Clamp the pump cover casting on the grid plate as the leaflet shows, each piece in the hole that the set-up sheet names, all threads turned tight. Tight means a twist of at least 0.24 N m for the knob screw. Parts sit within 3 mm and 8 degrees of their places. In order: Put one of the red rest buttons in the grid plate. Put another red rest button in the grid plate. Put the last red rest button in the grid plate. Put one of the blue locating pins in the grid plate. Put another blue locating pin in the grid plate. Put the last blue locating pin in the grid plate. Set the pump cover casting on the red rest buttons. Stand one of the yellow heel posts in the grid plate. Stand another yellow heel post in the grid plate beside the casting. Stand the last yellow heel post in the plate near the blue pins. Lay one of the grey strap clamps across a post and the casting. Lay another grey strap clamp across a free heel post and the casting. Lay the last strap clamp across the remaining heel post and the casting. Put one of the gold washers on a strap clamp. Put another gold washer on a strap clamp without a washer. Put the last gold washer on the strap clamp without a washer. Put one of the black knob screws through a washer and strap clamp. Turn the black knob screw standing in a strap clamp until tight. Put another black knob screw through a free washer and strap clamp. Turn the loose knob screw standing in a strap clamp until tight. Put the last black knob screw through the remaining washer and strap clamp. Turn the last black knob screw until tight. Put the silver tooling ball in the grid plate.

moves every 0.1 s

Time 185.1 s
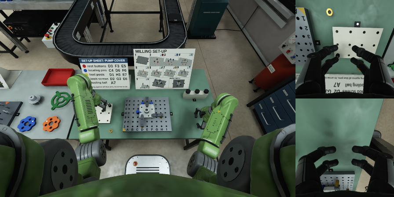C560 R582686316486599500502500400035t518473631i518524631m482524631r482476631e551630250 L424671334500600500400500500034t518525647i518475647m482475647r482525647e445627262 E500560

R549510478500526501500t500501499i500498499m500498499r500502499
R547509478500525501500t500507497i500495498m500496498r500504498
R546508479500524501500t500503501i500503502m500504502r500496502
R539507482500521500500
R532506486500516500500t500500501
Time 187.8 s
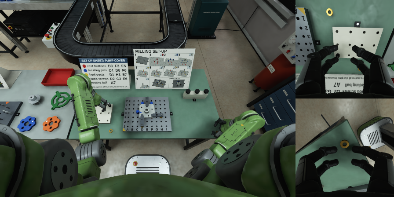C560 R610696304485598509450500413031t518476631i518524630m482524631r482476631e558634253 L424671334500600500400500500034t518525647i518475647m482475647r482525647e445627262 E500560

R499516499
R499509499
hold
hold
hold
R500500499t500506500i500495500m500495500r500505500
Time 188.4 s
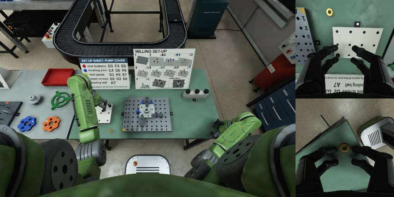C560 R610700304485598509450500414031t518476631i518524630m482524631r482476631e558635252 L424671334500600500400500500034t518525647i518475647m482475647r482525647e445627262 E500560

hold
Rm500495500r500505500
Rt500502500i500495500m500495500r500505500
Rt500501500i500495500m500495500r500505500
Rt500502500m500495500r500505500
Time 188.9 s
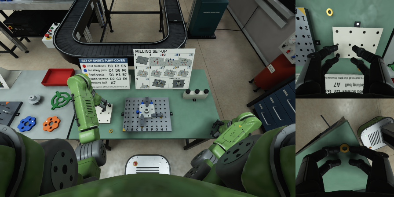C560 R610701304485598509450500414019t518482631i518518630m482517631r482483631e558635252 L424671334500600500400500500034t518525647i518475647m482475647r482525647e445627262 E500560

Rt500497500i500501500m500495500r500505500
Rm500495500r500505500
Rm500495500r500505500
Rm500494500r500505500
Rm500494499r500505499
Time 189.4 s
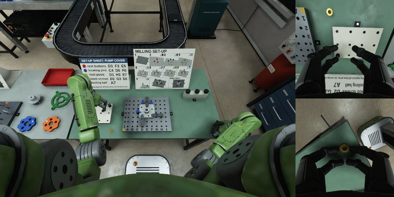C560 R610701304485599509450500414022t518480630i518518630m482509631r482491631e558635252 L424671334500600500400500500034t518525647i518475647m482475647r482525647e445627262 E500560

Rm500494499r500505499
Rt500504500i500498500m500498499r500502499
Rt500506498i500494498m500496497r500504497
Rt500505499i500495499m500497498r500503498
hold
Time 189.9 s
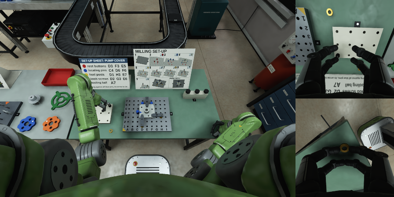C560 R610700304485599509450500414018t518483630i518517630m482506630r482493630e558635252 L424671334500600500400500500034t518525647i518475647m482475647r482525647e445627262 E500560

R500498499t500503499i500496498m500497498r500504498
R500496499t500504499i500495498m500496498
R499489499i500495498r500505498
R497479500t500505498i500493497m500494497r500506497
R485473503
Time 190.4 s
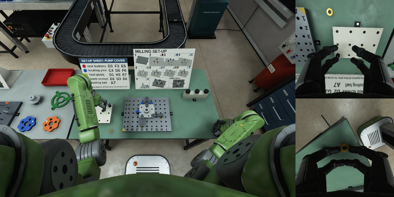C560 R609694304485599509449500414017t518484631i518517630m482506630r482494630e557634252 L424671334500600500400500500034t518525647i518475647m482475647r482525647e445627262 E500560

R467473508
R451479511t500506498i500492497m500493497r500507497
R443484513t500506497i500491496m500492496
R441488514i500490496r500508496
R441489514t500506496i500490495
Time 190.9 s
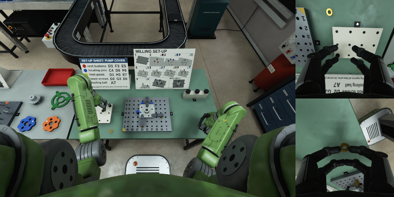C560 R583685311486599509449500414017t518484631i518517631m482506630r482494630e548633244 L424671334500600500400500500034t518525647i518475647m482475647r482525647e445627262 E500560

R442490514500499501500
R441489514
R441489514
R441489514
R441490514
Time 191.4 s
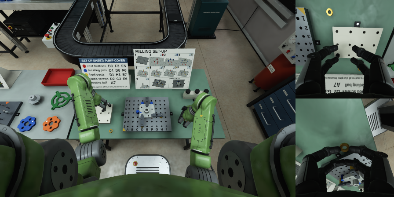C560 R552679319486599508450500413017t518484631i518517631m482506630r482494630e547633239 L424671334500600500400500500034t518525647i518475647m482475647r482525647e445627262 E500560

R440489514
R440489514
R441489514
R442491514
R443495513
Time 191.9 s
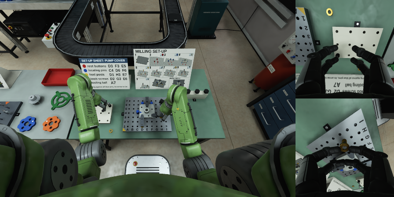C560 R520674327486599508450500413017t518484631i518517631m482506630r482494630e548634249 L424671334500600500400500500034t518525647i518475647m482475647r482525647e445627262 E500560

R455504510
R473515506
R489520502
R498517500
R501511499
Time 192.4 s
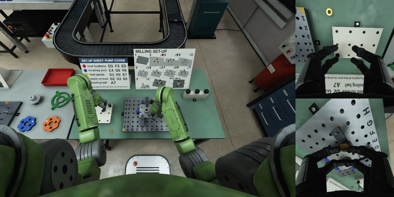C560 R510681330486599508450500413017t518484631i518517631m482506630r482494630e546636254 L424671334500600500400500500034t518525647i518475647m482475647r482525647e446627262 E500560

hold
hold
hold
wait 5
R501499499
hold
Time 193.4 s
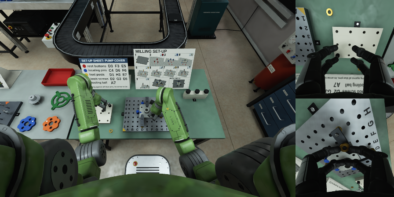C560 R511682330485599508450500413017t518484631i518517631m482506630r482494630e546636253 L424671334500600500400500500034t518525647i518475647m482475647r482525647e445627262 E500560

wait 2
R501502499
R501504499
R501505499
R501504499
R501502499
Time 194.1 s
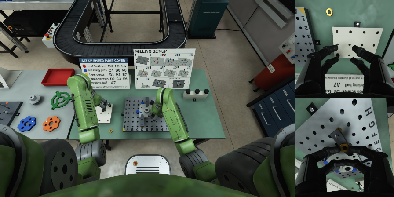C560 R511684330485599508450500413017t518484631i518517631m482506630r482494630e546637253 L424671334500600500400500500034t518525647i518475647m482475647r482525647e445627262 E500560

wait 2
Lt500502501i500497501m500497501r500503501
R500500499 Lt500514504i500486503m500486503r500515503
Lt500527504i500468503m500468503r500532503
Lt500540500i500459500m500459500r500541500
Lt500533497i500464497m500464496r500536497
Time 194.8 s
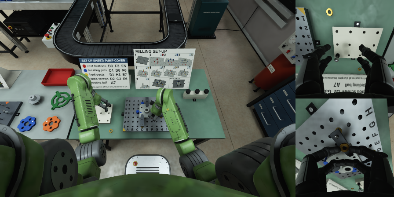C560 R511684330485599508450500413017t518484631i518517631m482506630r482494630e546637253 L424671334500600500400500500073t518544651i518455651m482455651r482545650e445627262 E500560

Li500478496
Lt500511497
Rr500507496
Rm500493496r500506496
Rt500507496m500493495r500507495 Lm500499500
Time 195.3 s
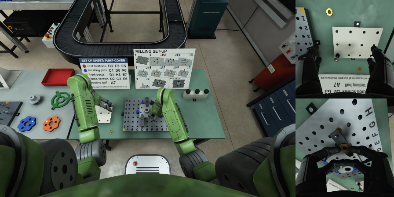C560 R511684330485599508450500413017t518484631i518517631m482506630r482494630e546637253 L424671334500600500400500500126t518574647i518426647m482427646r482573647e445627262 E500560

Rt500503498i500495498m500496498r500504498 L499500501501499500500t500488500i500505500m500506500r500495500
Rt500499500i500499500m500499500r500501500 L497502505501498500500t500486501i500511500m500512501r500489500
Ri500501500m500501500r500499500 L495503509502497500500t500488500i500511500m500512500r500489500
R500499499500499500500t500498500i500502500m500502500r500498500 L494504510502497500500t500493499i500510499m500511499r500490499
Rt500497500i500503500m500502500r500498500 L493505512503496500500t500495499i500510499m500510499r500490499
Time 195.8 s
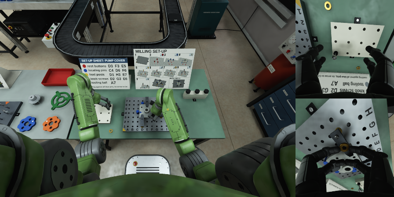C560 R511684330485599508451500413018t518483631i518517631m482507631r482492630e546637253 L422673338500600502400500496106t518560647i518438647m482440647r482561647e444628265 E500560

Rt500494500i500508500m500513500r500488500 L491507516504494500500t500495500i500511500m500511500r500490500
R501500499t500491500i500511500m500517500r500483500 L489508519505493501500t500495500i500512500m500513500r500489500
Rt500494500i500508500 L488508520505493501500t500494501i500512499m500513497r500488499
R501499499i500503500m500509500 L488508520505493501500t500492500i500512494m500512492r500489495
R500498499500501500500i500499500 L487509521506493501500t500492500i500512489m500513486r500488490
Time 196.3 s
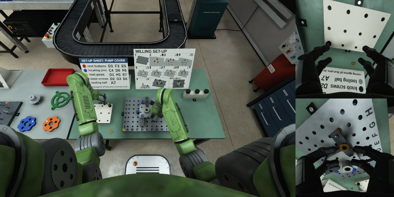C560 R511684330485599508451500413037t518474631i518527631m482523631r482476630e546637253 L416677348499600509401500485079t518551647i518456645m482459644r482544645e442630271 E500560

R501492499t500501500 L487509521506493501500t500492498i500513485m500512487r500487485
R501482499 L488509521506493502500t500492495i500511489m500511491r500488488
R511476499500500499500 L488508522505493502500t500491491i500511494m500509496r500489493
R528474500499500498500 L488508522505493502500t500490488i500503498m500503499r500497498
R544480502498500497500 L488508522506492502500t500488489i500505500m500503500r500496500
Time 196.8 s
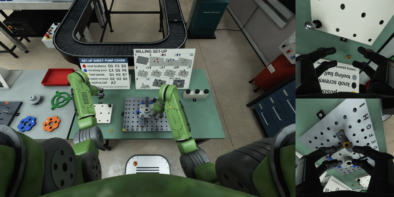C560 R516675330486599508450501413034t518475631i518526631m482525631r482475630e547634253 L409682361495598517404500472048t518537638i518473631m482474630r482527631e439630278 E500560

R553489502497500496500 L489509521506492502500t500490493m500502500r500497500
R557496502497500496500 L489509521506493502500t500492496
R559498502498500496500 L488508521505493502500t500503501i500502499m500503499r500497499
R559498502498500495500 L488508521505493502500t500498499i500507498m500507498r500493498
R558497502497500495500 L488508520505493503500t500499500i500501500m500501500r500499500
